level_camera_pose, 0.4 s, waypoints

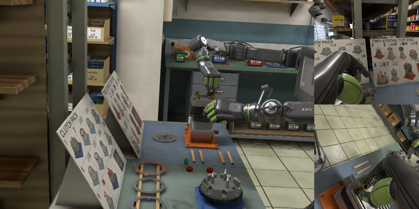R 254 389 1622, -2 100 0, 51 1 -86, 6, tips 15 33 125, 15 63 126, 6 43 75, -10 40 66, -21 39 60. L 209 395 1284, -46 63 63, 86 48 14, 15, tips 15 -26 124, 15 -68 125, 6 -43 74, -10 -40 66, -21 -39 60. Base. Camera 611, 1 27 96, 100 -5 0
R564597656498600500551501414006t500500500i500500500m500500500r500500500l500500500 L552599571454563563586548514015t500500500i500500500m500500500r500500500l500500500 B500500500

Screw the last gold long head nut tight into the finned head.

R564598655498600500574501433000t502524491i504476491m500500497r500500497l500500498 Ll500500499
